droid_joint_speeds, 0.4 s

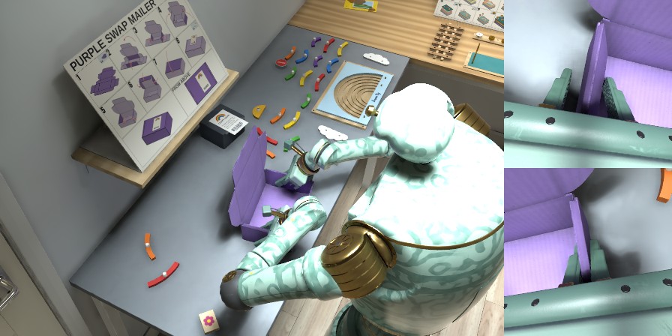R joints 35 33 -56 110 40 -80 63, 493 -107 31, 57 22 -79, 37 -93 0, 9. L joints 52 23 -90 117 60 -136 159, 404 98 33, 58 23 -78, 37 -93 0, 45. Torso joints 336. Base. Camera -126 763 1272, 43 -51 -74, -77 -64 -1

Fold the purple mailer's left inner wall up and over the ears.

[0.00, 0.00, 0.00, 0.00, 0.00, 0.00, 0.00, 0.94, 0.00, 0.00, 0.01, 0.00, 0.01, 0.00, -0.01, 1.00, 0.000, 0.000, 0.000, 0.000]
